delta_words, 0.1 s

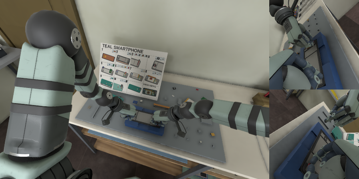R 119 591 285, -1 100 1, -94 -1 35, 0, tips 14 31 90, 16 45 92, 6 36 55, -8 35 49. L -24 558 297, 1 100 0, -100 1 -9, 0, tips 18 -37 67, 15 -39 104, 5 -36 62, -8 -33 56. Base. Head 22 48. Camera 643, 0 74 67, 100 0 0

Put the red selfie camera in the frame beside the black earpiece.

R right 2 down 1 away 1 tipnear 1 ccw 1 tipleft 2t501504498i501496497m500500500r500500500 L right 0 open 1t500500500i500499501m500500500r500500500 B500500500
